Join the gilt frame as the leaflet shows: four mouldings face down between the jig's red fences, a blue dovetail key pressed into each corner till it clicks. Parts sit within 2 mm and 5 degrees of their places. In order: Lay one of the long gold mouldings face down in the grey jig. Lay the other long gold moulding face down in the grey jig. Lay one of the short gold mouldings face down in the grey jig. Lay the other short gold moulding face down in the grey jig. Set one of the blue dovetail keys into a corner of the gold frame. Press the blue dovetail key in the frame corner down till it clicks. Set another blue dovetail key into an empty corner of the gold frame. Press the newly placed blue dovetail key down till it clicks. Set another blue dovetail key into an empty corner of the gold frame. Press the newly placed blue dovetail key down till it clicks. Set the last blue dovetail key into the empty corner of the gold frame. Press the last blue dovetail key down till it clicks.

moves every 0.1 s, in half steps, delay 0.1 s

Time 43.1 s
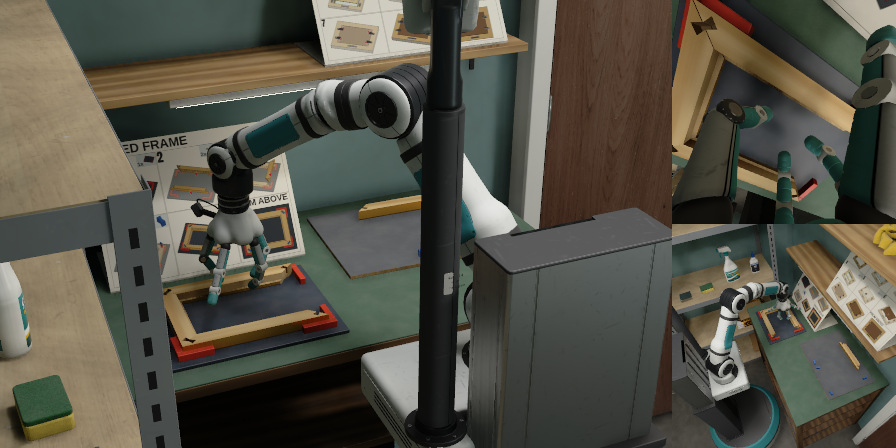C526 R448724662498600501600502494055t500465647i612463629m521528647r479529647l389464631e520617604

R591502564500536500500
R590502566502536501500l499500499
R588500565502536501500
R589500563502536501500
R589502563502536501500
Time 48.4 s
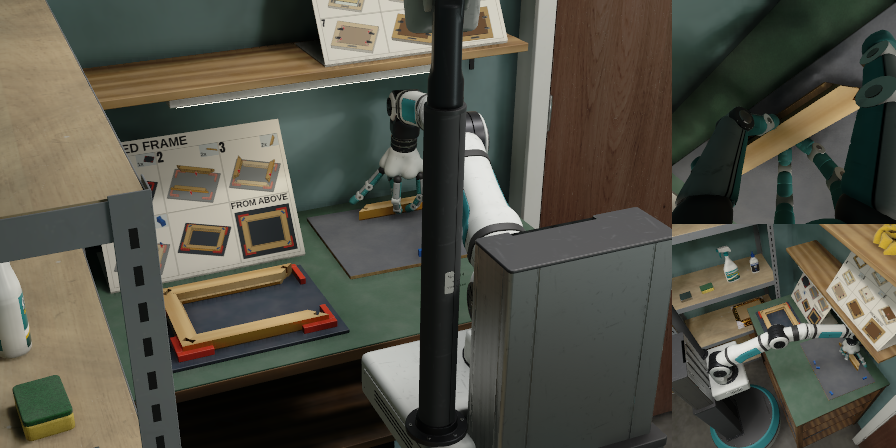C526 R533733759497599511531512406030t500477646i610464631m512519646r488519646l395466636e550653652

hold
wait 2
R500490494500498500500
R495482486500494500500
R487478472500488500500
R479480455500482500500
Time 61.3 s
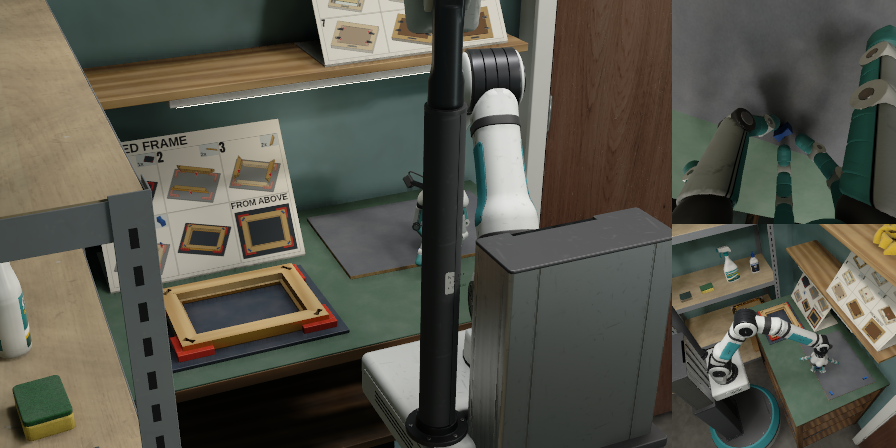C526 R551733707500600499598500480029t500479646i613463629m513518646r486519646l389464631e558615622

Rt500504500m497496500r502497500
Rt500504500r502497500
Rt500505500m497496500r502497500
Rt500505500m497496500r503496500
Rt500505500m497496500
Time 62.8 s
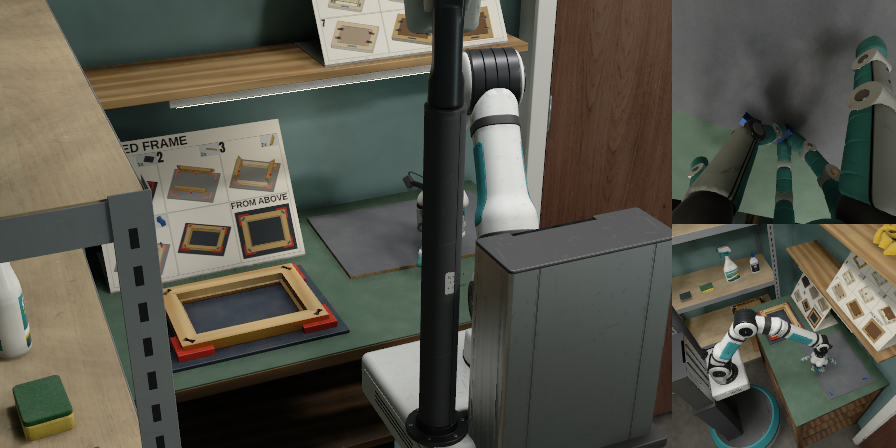C526 R551733707500600499598500480007t500491646i606465635m506510646r492511646l395466636e558615622

R495468497500496500500
R485458496500492500500m497493496r503494497l502501501
R462462488500482500500
R435476480500470500500
R416488473500462500500
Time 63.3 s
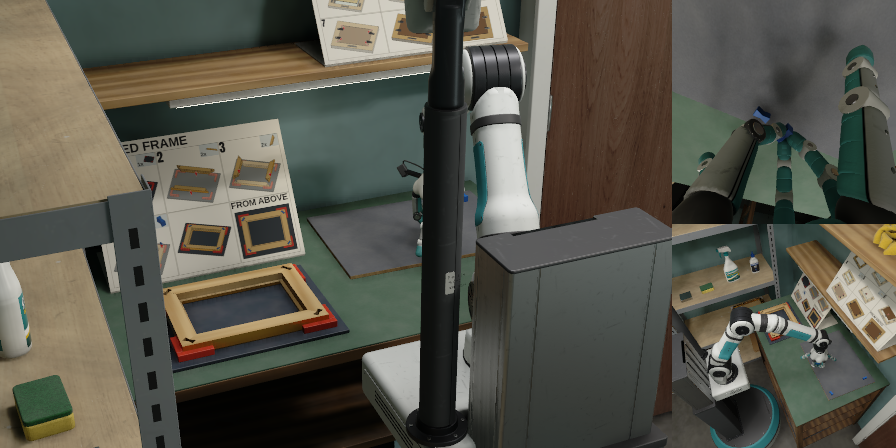C526 R547725706500600500599500488007t500491646i600467640m507510646r492511646l402468641e556613618

R406496473499456502500
R402500470499454502500
R401500469500454500500
R401500469500454500500
R400500471499452502500
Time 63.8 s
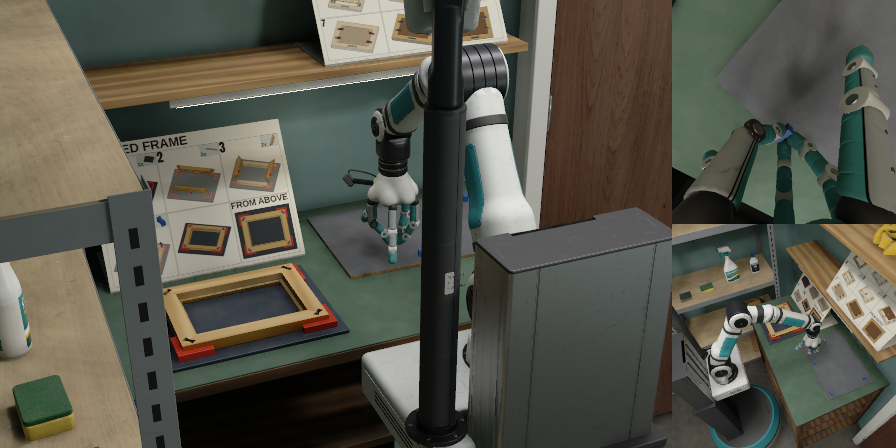C526 R521724699501600500596499527007t500491646i600467640m507510646r492511646l405469643e548612614

R400500471499452502500
R401498469499454502500
R402498470499454502500
R402500470499454502500
R406500473499456502500
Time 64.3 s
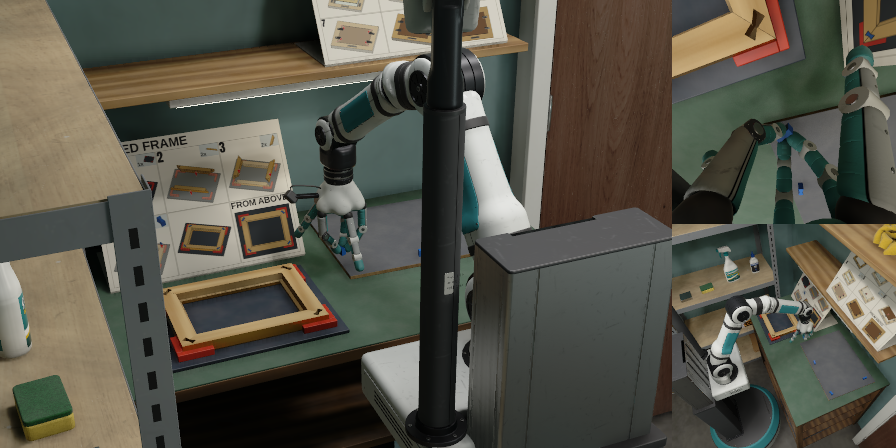C526 R494725691501600500575500566007t500491646i600467640m507510646r492511646l405469643e538613613

R414498475499460502500
R430500477499466502500
R443502481499472502500
R460504487499480502500
R477506492500488500500
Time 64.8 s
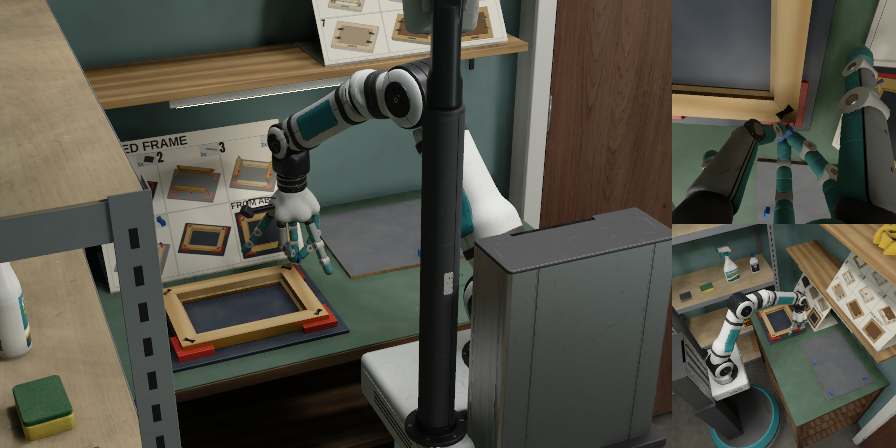C526 R472725685501600499547500588007t500491646i600467640m507510646r492511646l405469643e529617613

R491504495502494501500
R499502498
R502500499499500502500
hold
hold
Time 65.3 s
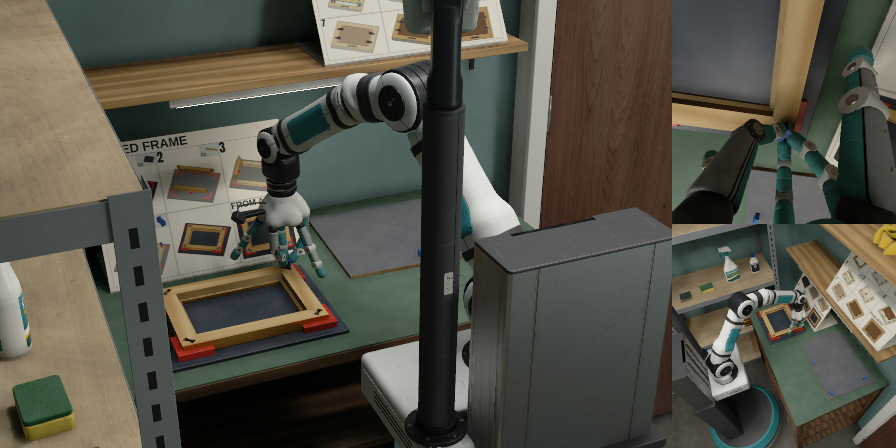C526 R468727684500600500542500591007t500491646i600467640m507510646r492511646l405469643e527618614

Rm498492496l496498497
hold
hold
R504496499
hold
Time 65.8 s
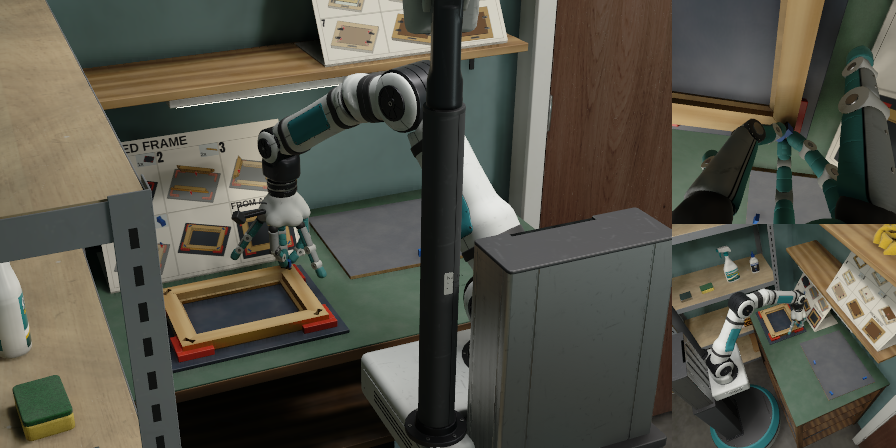C526 R468727684500600500542500591007t500490646i600467640m507509646r493511646l405469643e527618614

hold
Rr502494496
hold
hold
hold
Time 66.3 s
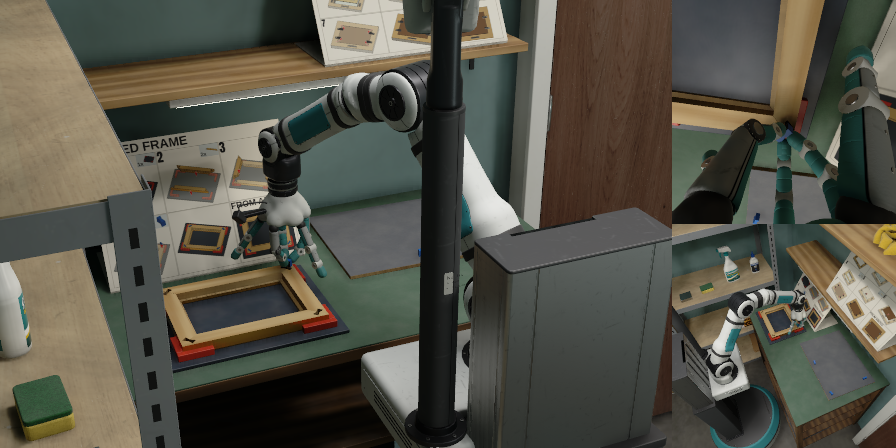C526 R469727684500600500542500591007t500490646i600467640m507509646r493511645l405469643e527618614

hold
hold
R502500499490504497500
R502502499483508495500
R502504501483508495500r501494497
R502504501488504497500
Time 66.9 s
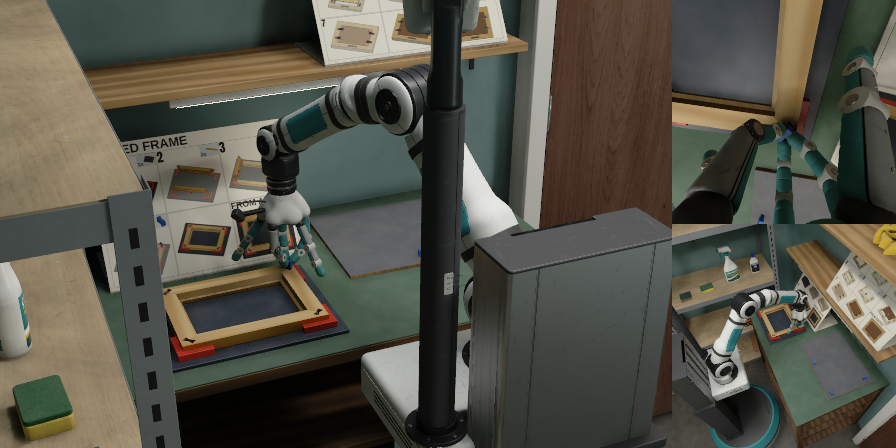C526 R469727683502600491545507589007t500490646i600467640m507509646r493511645l405469643e526620616

R502502501494500498500
R501500502
R501500504
R501500502504500501500
R503498497515500506500
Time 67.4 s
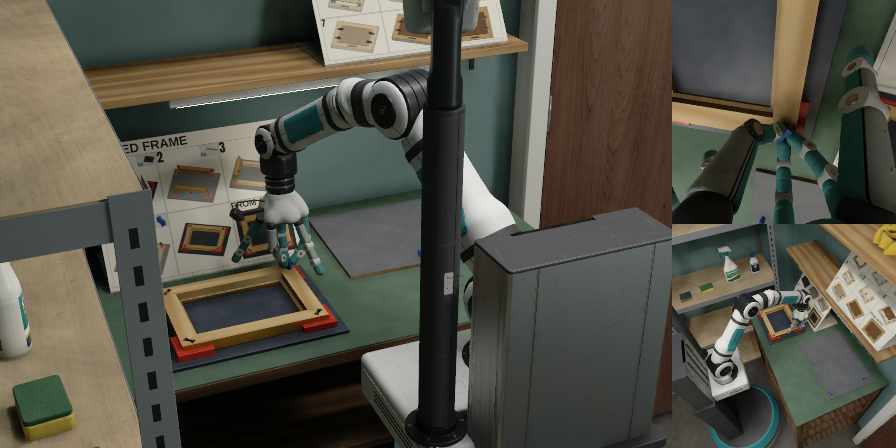C526 R468728684503599488546510588007t500490646i600467640m507509646r492510645l405469643e524623619

R504498493523500508500
R506498493517500505500r502495498
R503500495
R503500497
R503500497
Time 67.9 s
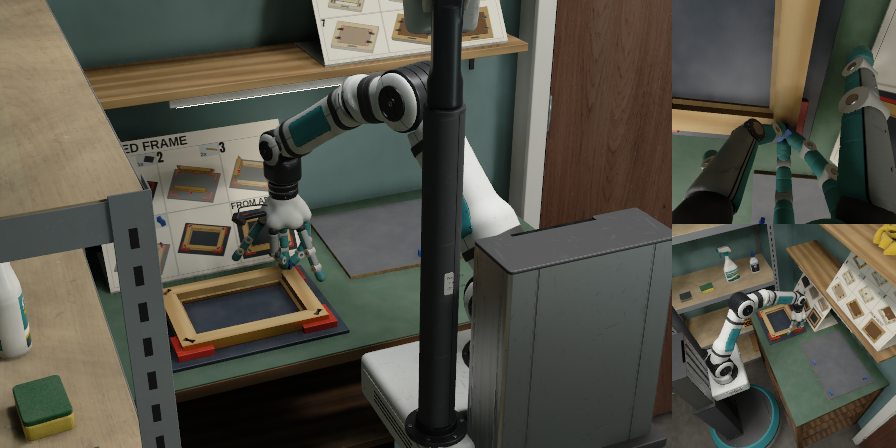C526 R469728683500600499546501589007t500490646i600467640m507509646r492510646l405469643e527618614

hold
R502500499
R502500501
hold
hold
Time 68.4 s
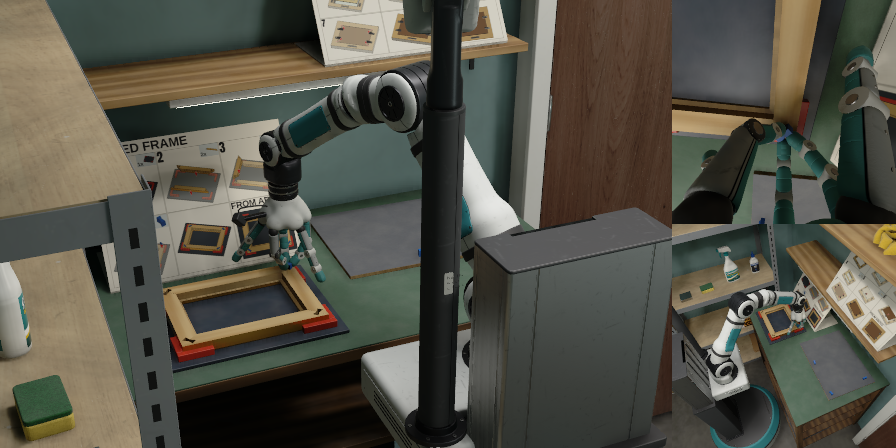C526 R469728683500600499546501589007t500490646i600467640m507509646r492510646l405469643e527618614

hold
Rt500505498m499497499r501497499l498499499
R502500499t500501500m500499500r500499500l499500500
Rt500499500m501500500r500501500
R502502499m501500500r499500500
Rt500498499m501501499r499501499
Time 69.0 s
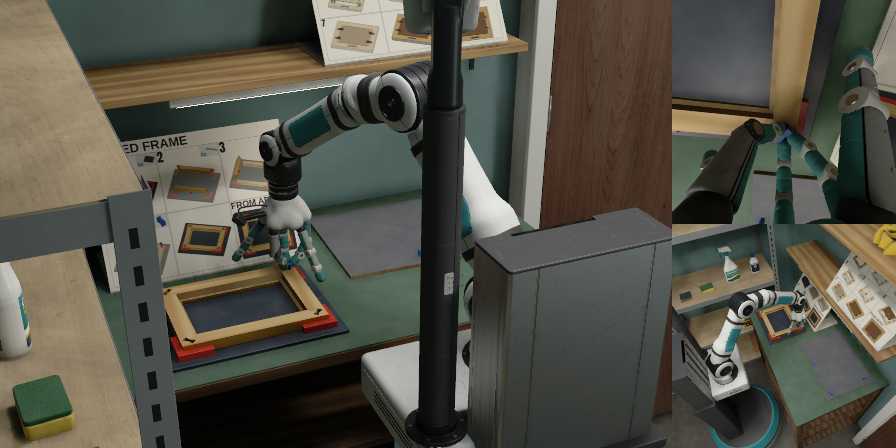C526 R469728683500600499546501589009t500489647i600467640m507510646r492512646l405469643e527619614

Rt500498500i501500499l498499499
Rt500492500i503499498m504505500r496505500l495498497
R502498499t500489501i508498494m506507501r494507501l490497493
R502490499t500488501i508497493m506508501r495506501l487496490
R502482499t500491501i508497493m505507501
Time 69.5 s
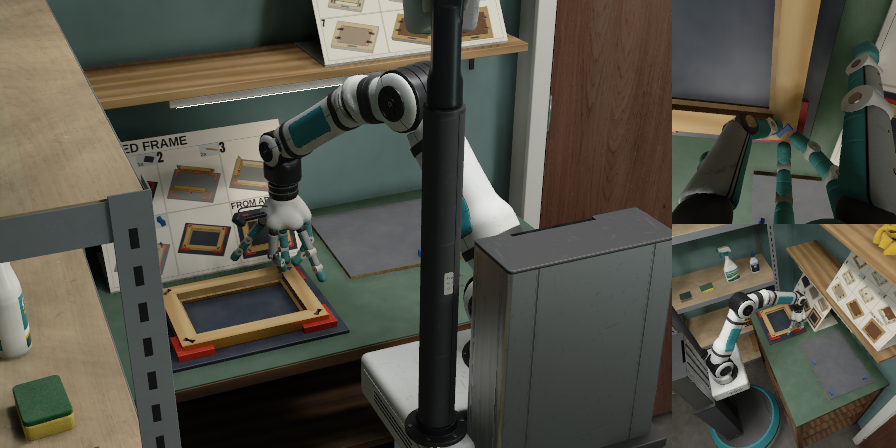C526 R469729683500600499546501589022t500481646i605466636m511514646r488516646l401468640e527619614

R504476501502500501500t500499501i506498494m501502501r500500501l493498494
R507476506504500499500t500503500i507498494m499499500r501498500
R509486513507500496500i504499497r502498500l496499497
R510498517510500494500i504499496
R508510515509500496500t500501500m499499500
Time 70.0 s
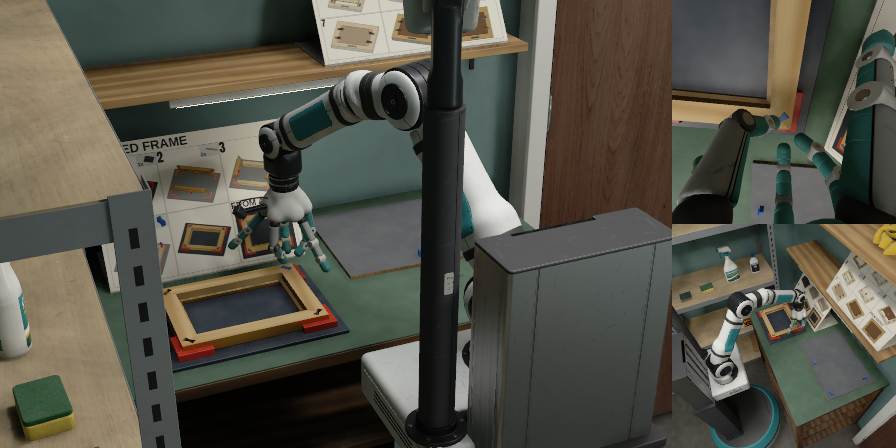C526 R470724686502600503546496589026t500479647i611464631m512517646r488517647l395466636e528617613

R508514510507500498500l496499496
R505514503l496499496
R504512501501500498500
R504514499l493498494
R502514499
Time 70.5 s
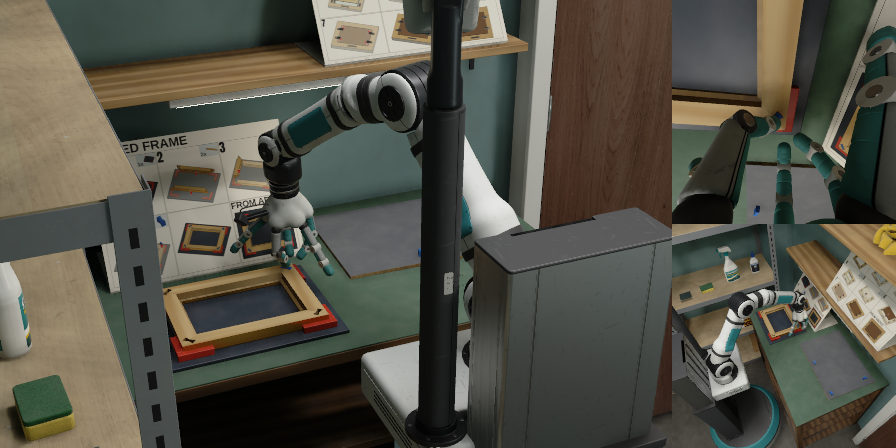C526 R471728688504600507546492589024t500480646i612463629m512516646r488516646l393465634e527618614

R504520499l494498494
R504522501l497499497
R505522503
R505518503t500495503
R505510503t500494504
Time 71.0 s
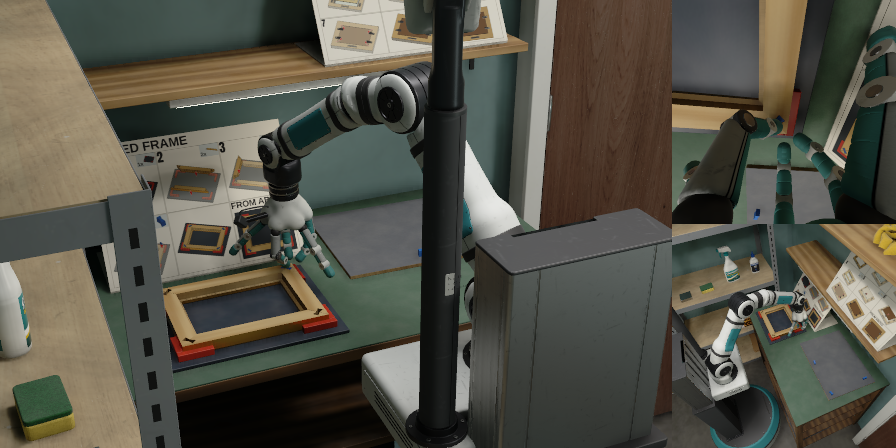C526 R470729687503600506546493589022t500483644i612463629m512516646r488516646l389464631e526619614

R505500503
R505484503t500494504
R504470501t500495504
R502460499t500499501
R503462497t500502499l498499498
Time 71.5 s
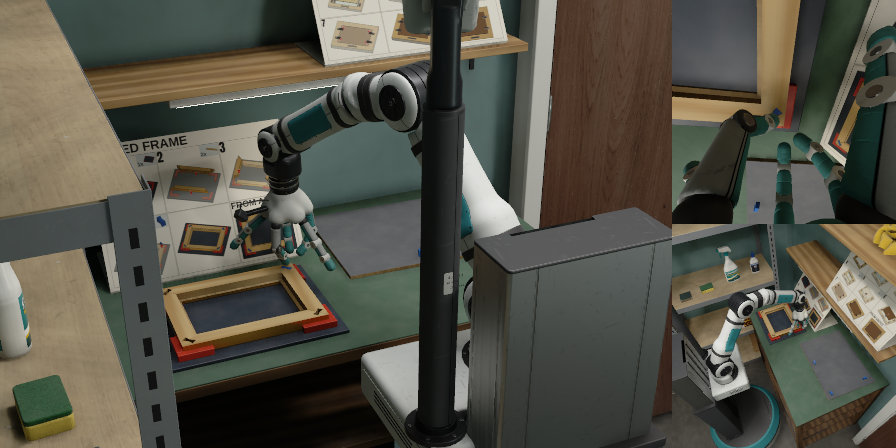C526 R471725688504600507546492589027t500477649i612463629m512516646r488516646l389464631e527618614

R503476497t500503498
R502492499
Rt500501499l500500499
hold
R504498499t500499500m501501500r499501500
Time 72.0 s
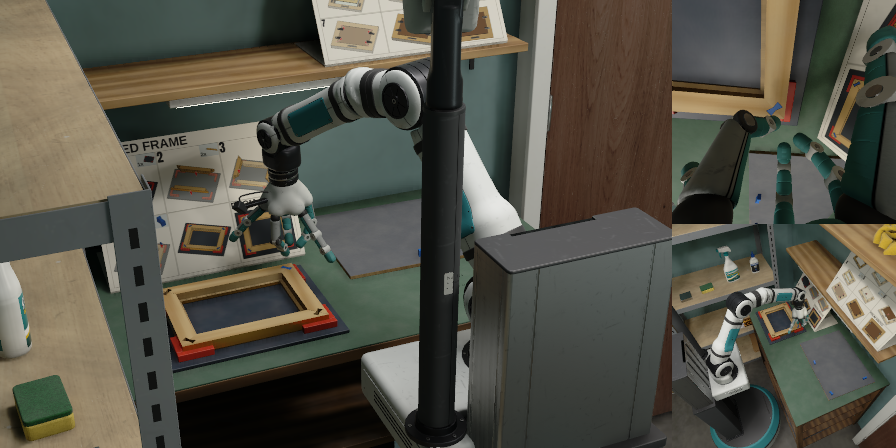C526 R471721688504600507546492589024t500480647i612463629m512516646r488516646l388464630e528617612

R514498502500498500500t500498500l496499497
R524498504500494500500l496499496
R540500506499490502500m501501500
R555502511498488501500l499499499
R574502516498484499500
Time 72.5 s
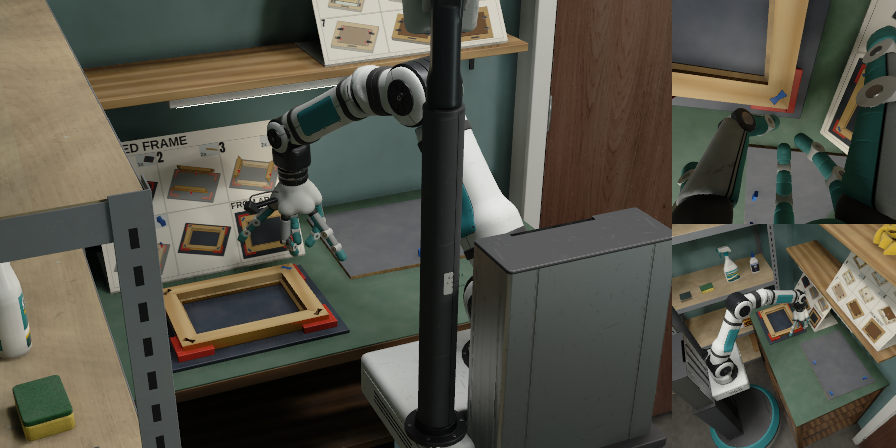C526 R477721689503600507541493591027t500478647i612463629m513517646r487517646l387464629e530615612

R588502519498480499500
R600502521496478501500
R606504522496476501500
R610504523496474499500
R609504525498474499500
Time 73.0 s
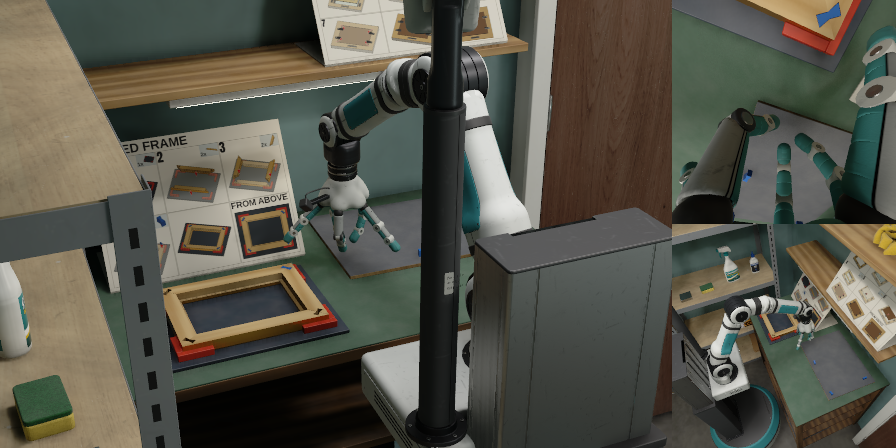C526 R502723695502600504522496598028t500478647i612463629m513518646r487517646l387463629e540612612

R608506523498476499500
R608504523496476499500
R602504521496476499500
R594504521498478501500
R578508517498482499500
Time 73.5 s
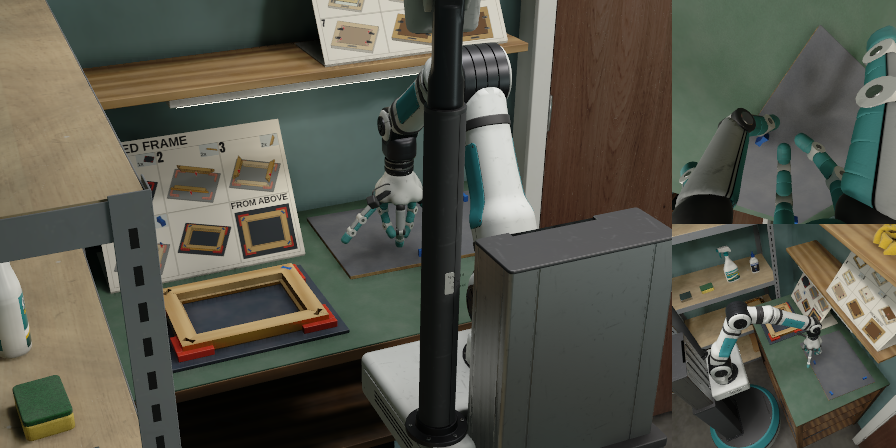C526 R530724701500600501499499600028t500478647i612463629m513518646r487517646l387463629e550611614

R561512512498486499500
R535516507
R516516502500498500500
R506510500
hold
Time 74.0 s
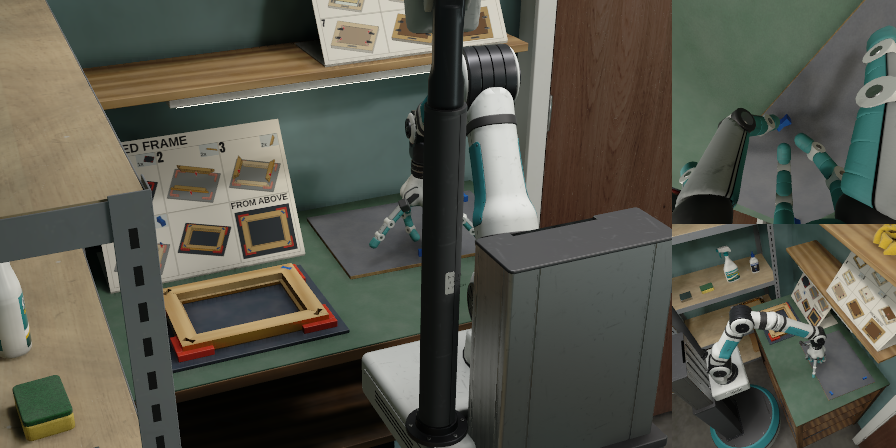C526 R541728704500600500490500600028t500478647i612463629m513518646r487517646l387463629e554613618

hold
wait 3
R499500498
hold
hold
hold
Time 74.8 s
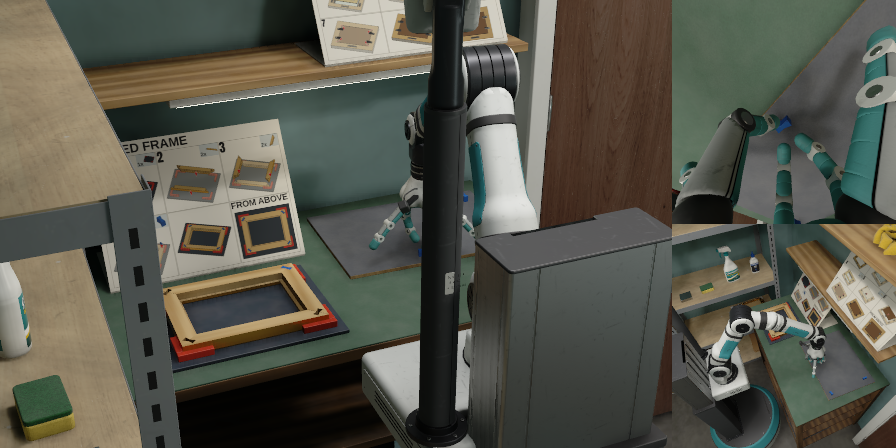C526 R541729704500600500490500600028t500478647i612463629m513518646r487517647l387463629e554613618

R501506498502498501500t500504500m498497500r502497500
R501514498t500505500m497496500r503496500
R500518500t500505500
R500516500t500505500m497496500r503496500
R501510498t500505500m497496500r503496500
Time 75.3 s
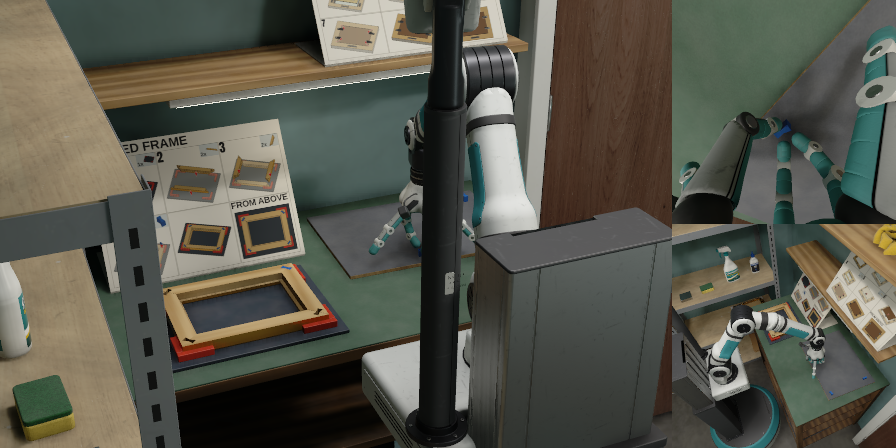C526 R540732704500600500489500599019t500483647i612463629m511514647r490514647l387463629e554613619

R502504499t500505500m497496500r503496500
Rt500506500m497496500r503495500
R502500499t500506500m497496500r503495500
Rt500501500r502497500
Rt500504497i499500501m498497497r502497497
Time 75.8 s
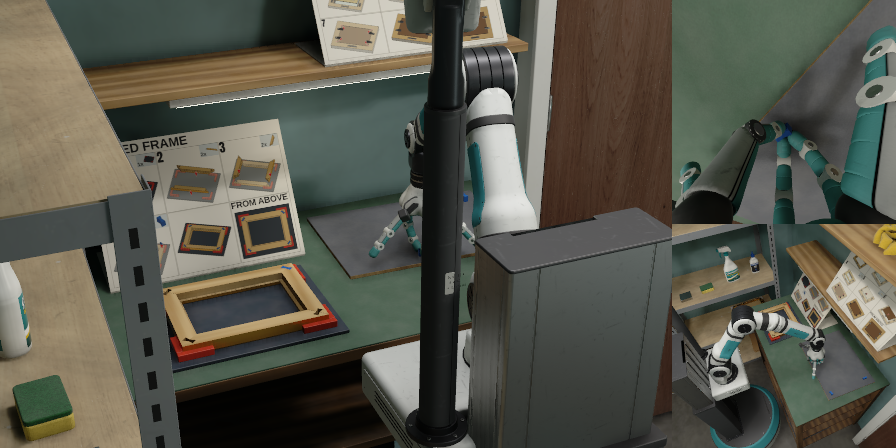C526 R541733704500600501489499599008t500489648i612463629m508510648r493510648l387463629e554614620

R501498498t500507495i496501503m496494495r504495495l503501503
R501490498t500510493i494502505m495493494r505493494l507502506
R499478498i494502505m495494496l507503506
R494464490500496500500t500509495i494502505l507502506
R487456480500492500500i494502505m496494496l506502505
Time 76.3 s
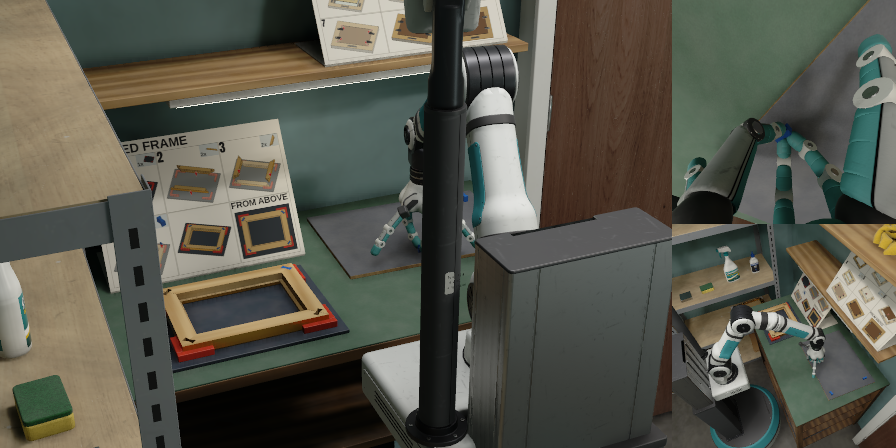C526 R540730704500600500489499599006t500490646i607465634m507510646r494509646l394465635e554613619

R469462461500482500500i494502504m496493496l506502505
R451478441500474500500i494502504
R439488428500468500500i494502504
R432492422498464499500i493502504r504494496
R430496419498462499500i493502504
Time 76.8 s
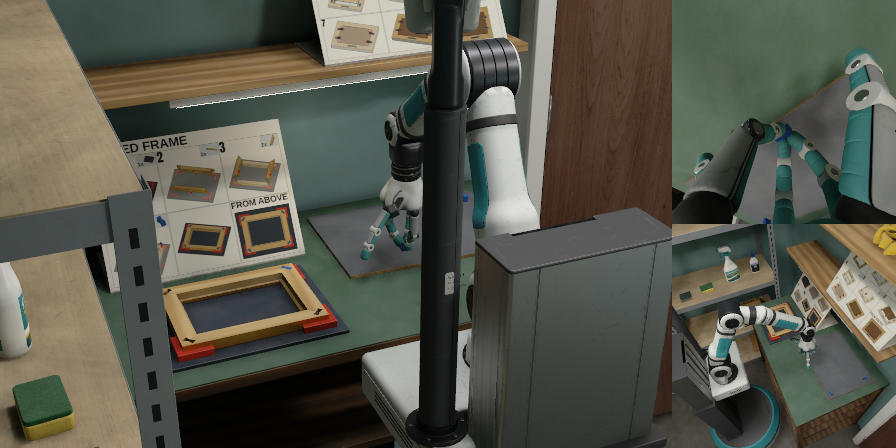C526 R528723690500600501468499595006t500490646i598468640m507509646r494509646l400467640e552608607

R431496417500462500500i493502504
R433496418499462502500
R433496418498464501500
R433496418498464501500
R430494419498462501500
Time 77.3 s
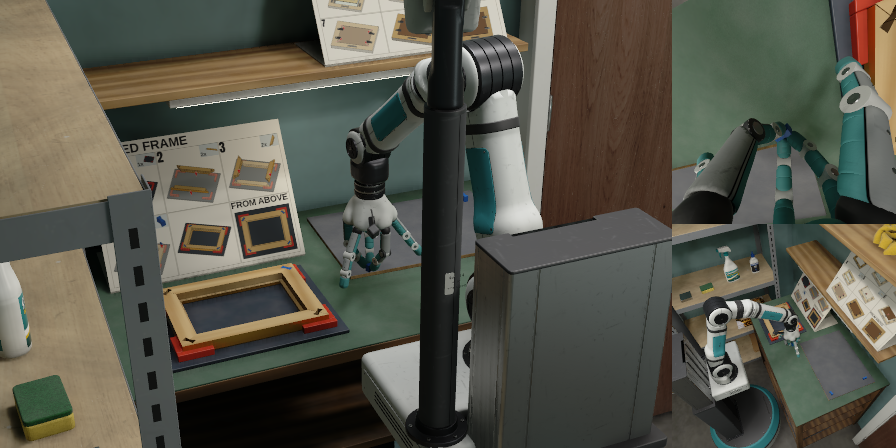C526 R509723668501600501437500578006t500490646i590470645m507509646r494509646l400467640e550603595

R430494419500462500500
R432496420500464500500
R438496423498466501500
R444498431498468501500
R455506444498474501500
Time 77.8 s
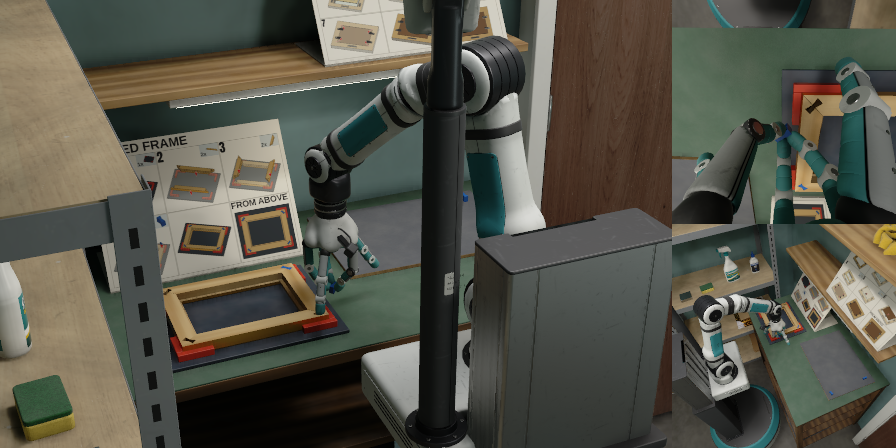C526 R491722647501600501415500552006t500490646i590470645m507509646r494509646l400467640e549602586

R468516458498482501500
R483522477499490502500
R494520492
R501510498
R502502501
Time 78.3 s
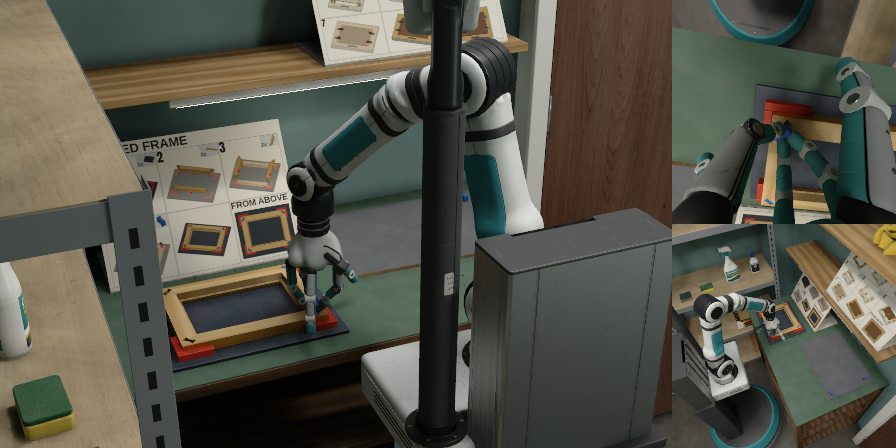C526 R484727639500600500409500542006t500490646i590470645m507509646r494509646l400467640e546602586

hold
hold
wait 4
R502500499500498492500
R502502499503496482500
R501504498505498483500
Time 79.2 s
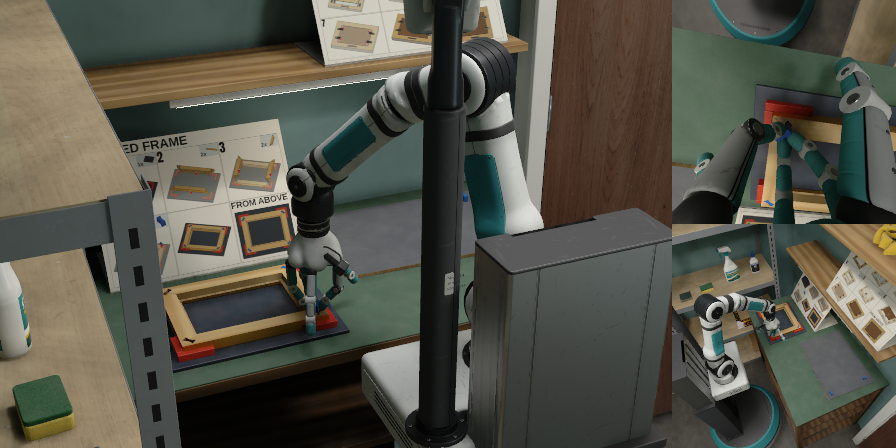C526 R484727639502600500409502541006t500490646i590470645m507509646r494509646l400467640e545602586

R498504499503500488500
R499502498502500494500
R499500498
R499500498
R499500498499500504500
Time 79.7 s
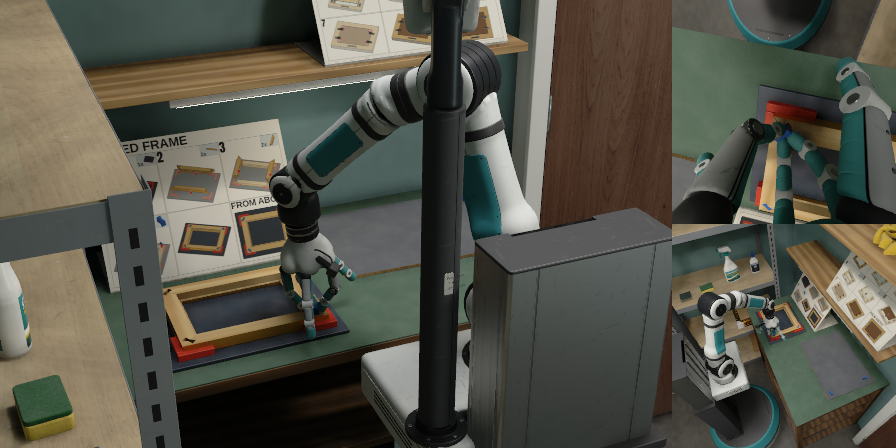C526 R484728639512599503409510540006t500490646i590470645m507509646r494509646l400467640e541604588

R502498499494500515500
R508498502492500523500
R508498502493500517500
R506500500
R506500500
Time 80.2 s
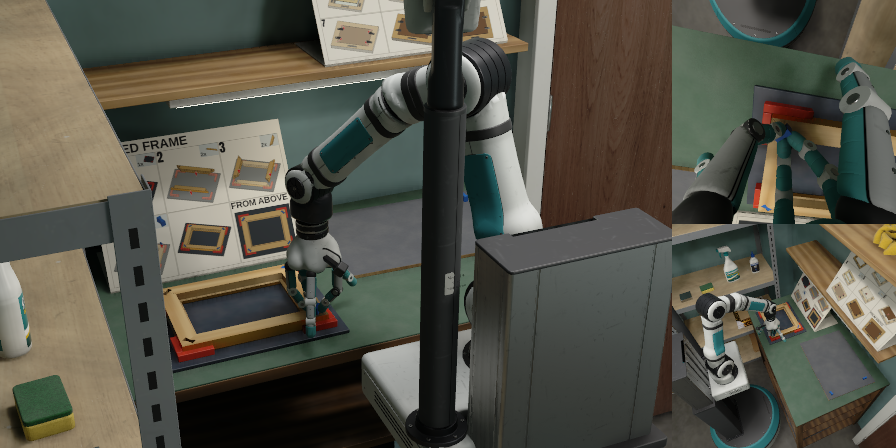C526 R484728639501600498408501540006t500490646i590470645m507509646r494509646l400467640e544603587

R506500502
R504500501
R501500498
hold
hold
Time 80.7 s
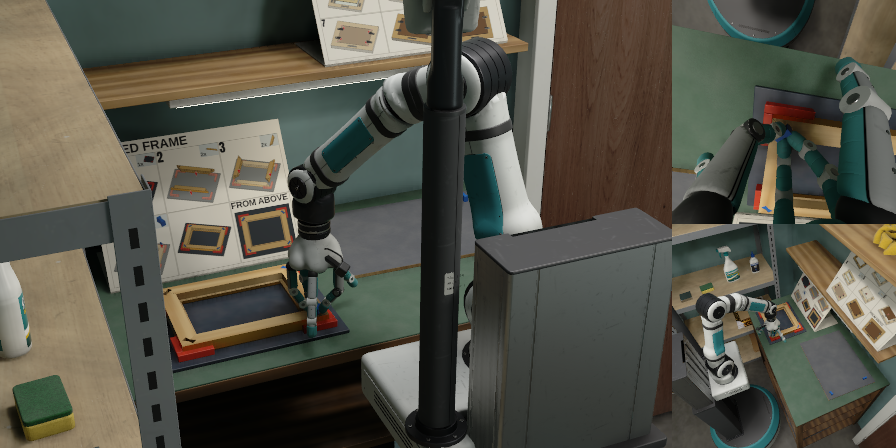C526 R484728639500600498408501540006t500490646i590470645m507509646r494509646l400467640e544603587

hold
R502500499t500505498m498496498r502497499
R502502499t500500501m500499500r500499500
Rt500499500m500501500r500501500
Rm501501500r499501500
Rt500498499
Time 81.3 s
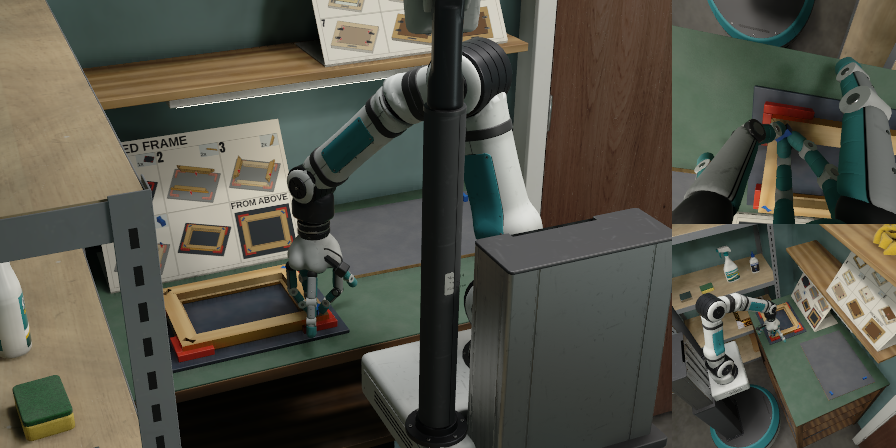C526 R484728639500600498408501540008t500489647i590470645m507510647r493510647l400467640e544603587

Rm501501500r499501500
Rt500494500i501500499m504505500r496505500l499500499
Rt500491500i512496493m506508500r494508500l494498495
R502492499t500490500i515495491m507509500r493509500
R502482501t500491501i515495490r494508501l491497493
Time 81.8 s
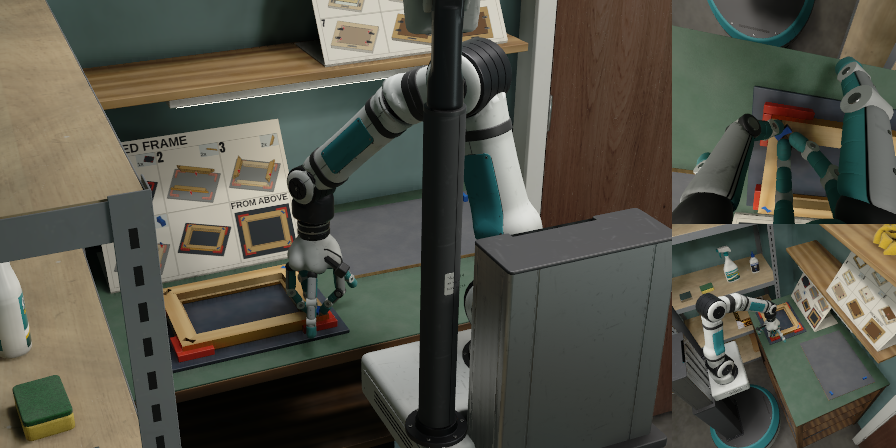C526 R484729639500600498408501540016t500484646i592470643m509513646r491512646l399467639e544603587

R499476502501500502500t500498501i512496491m501502501r498502501l492497493
R498478501503500505500t500502501i509498493m499498501r501499501l493498494
R491488504504500507500t500503500i506498495
R483498508508500510500m498498500r502498500l496499496
R485508508506500508500l497499497
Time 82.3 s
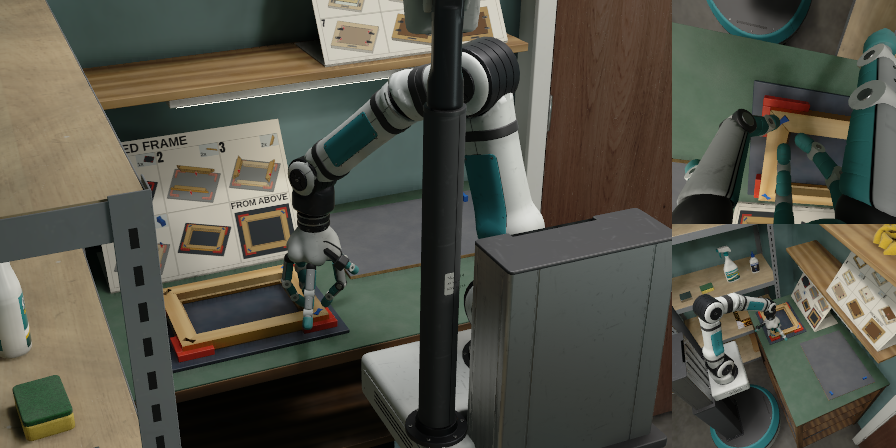C526 R483724640497600500408498540027t500479647i612464630m513517647r487517647l390464632e546602585

R493514504505500505500t500501500i501500499
R498516501l497499497
R500514500
R502512501
R502514501i502499498
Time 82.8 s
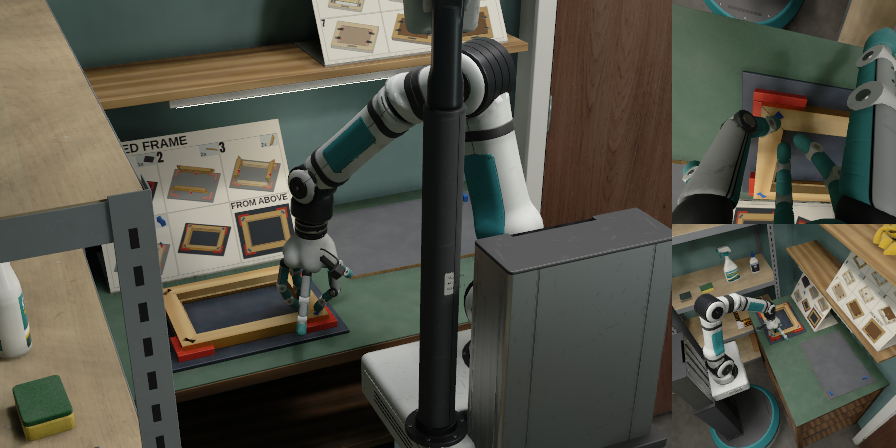C526 R480728641493600503409492540024t500481647i611464631m512517647r488516647l388464630e545602586

R500520500
R499522502t500497501
R499520502t500496502i501500499
Rt500495503
R499512502
R499502502t500495504
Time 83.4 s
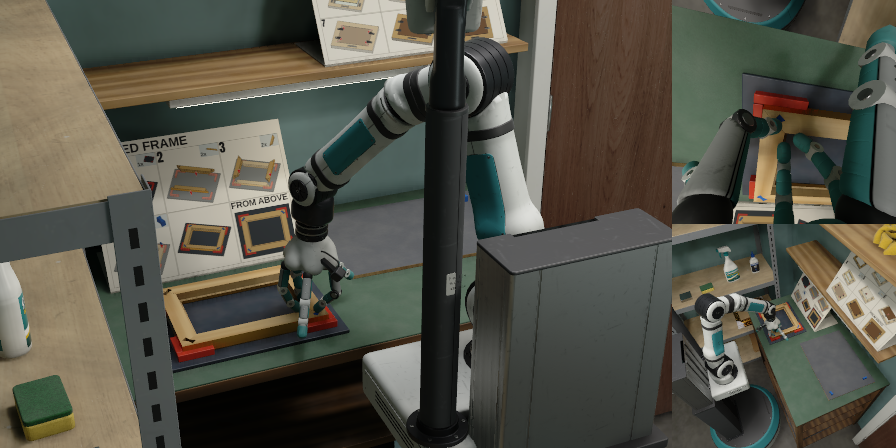C526 R480729641494600503409493540022t500482644i612464630m512516646r488516646l388464630e544603587

R499484502t500494504
R500468500t500495504
R502460499t500499501
R504464499t500502499
R502480499t500503498
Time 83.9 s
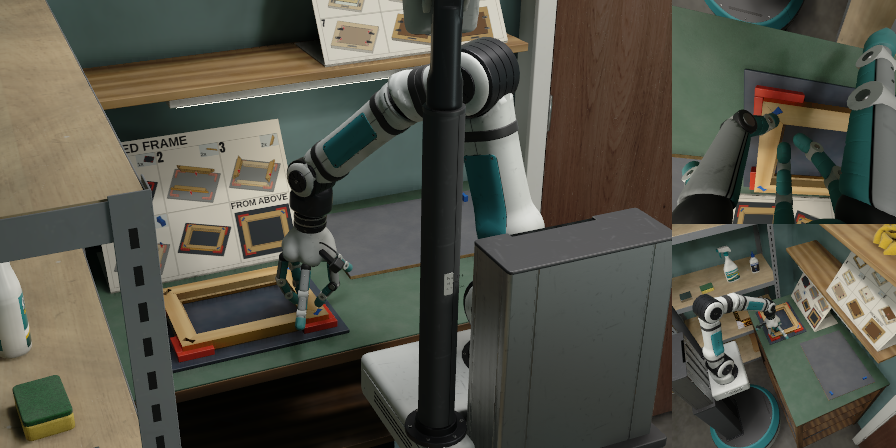C526 R480723641493600503409492540026t500477649i611464631m512517647r488516647l388464630e547602584

R502492501
R502498501
hold
hold
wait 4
R513500506t500498500m501501500r499502500
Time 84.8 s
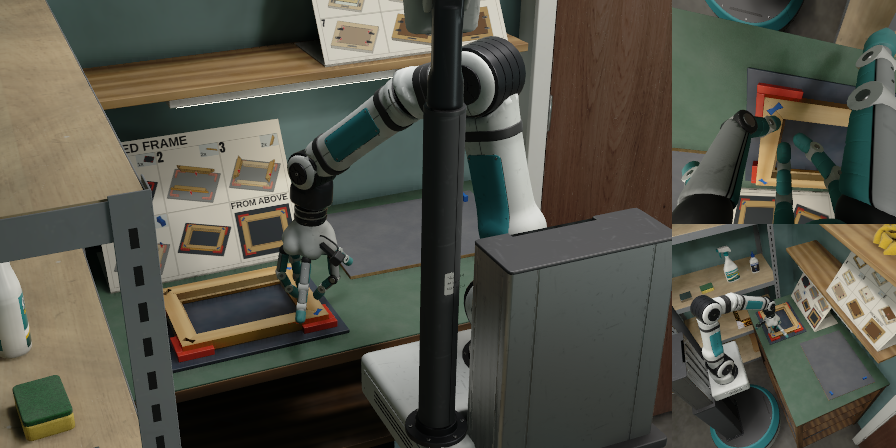C526 R480721641493600503409492540024t500480647i611464631m512517647r488516647l388464630e548601583

R524500513500502500500
R534500521498506499500
R542500528498506499500
R556500538500508500500
R568500547500510500500
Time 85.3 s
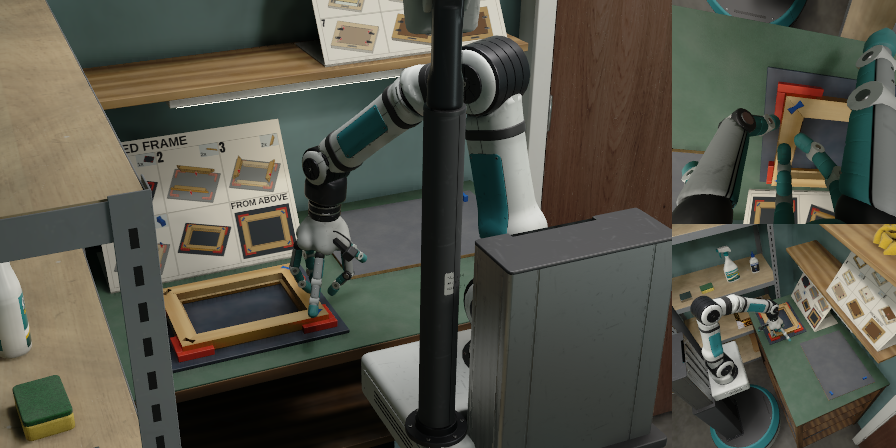C526 R488721646493600503410493543028t500478647i611464631m512518647r487518647l388464630e550601584

R579502554499512498500
R584502558499512498500
R587502561501512498500
R587502561501512498500
R587502561499512498500
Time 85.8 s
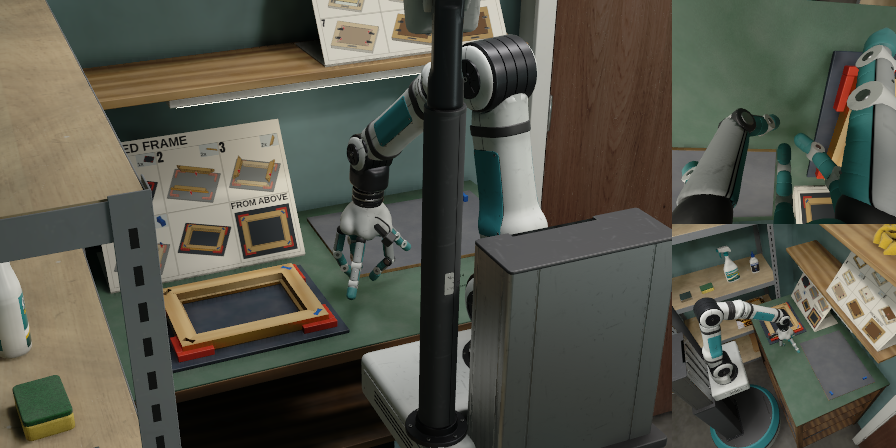C526 R509722662494600502415494553028t500478647i611464631m513518647r487518647l388464630e553601587

R587502561499514498500
R589502561501514496500
R587502561501512496500
R587502561499512498500
R587502561499512498500
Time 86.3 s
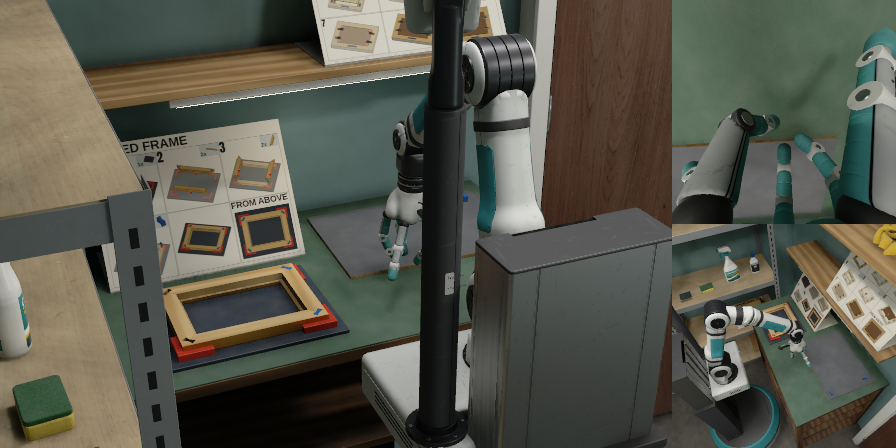C526 R532723678496600501422496563028t500478647i611464631m513518647r487518647l388464630e555603595

R587502561501514498500
R587502561501514496500
R587502561501512496500
R587502561501512498500
R588500559501512498500
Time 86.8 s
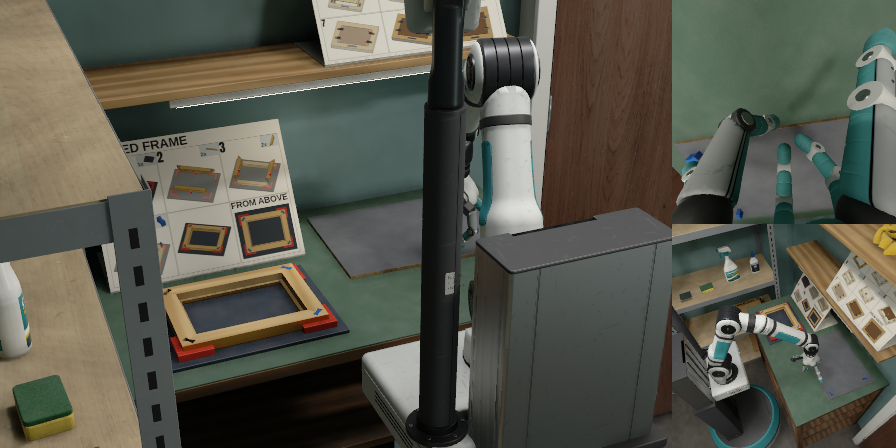C526 R556724695497600501430498571028t500478647i611464631m513518647r487518647l388464630e560607607

R588500559499514498500
R585502560499514498500
R583504560501512496500
R581502555501510496500
R574500549501510498500
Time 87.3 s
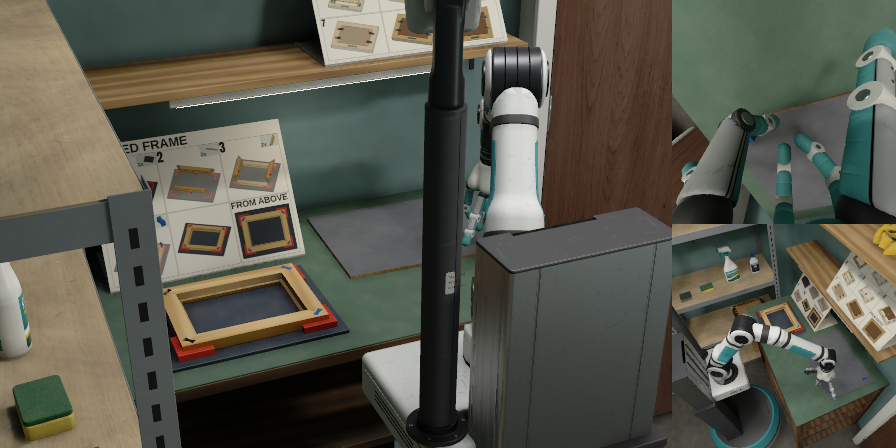C526 R579725712499600500439500579028t500478647i611464631m513518647r487518647l388464630e567615621

R559506541501510498500
R544510530501508498500
R526514517
R512516507
hold
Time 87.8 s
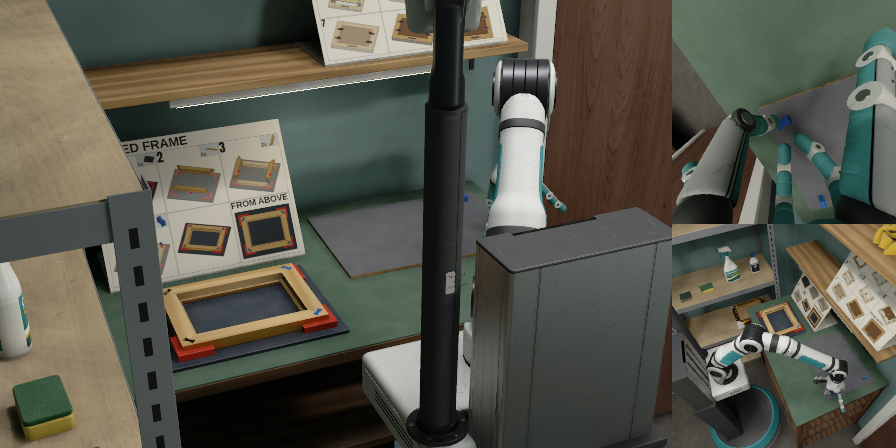C526 R592728721500600499444501583028t500478647i611464631m513518647r487518647l388464630e573622630

hold
R499498498
hold
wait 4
R499496498
hold
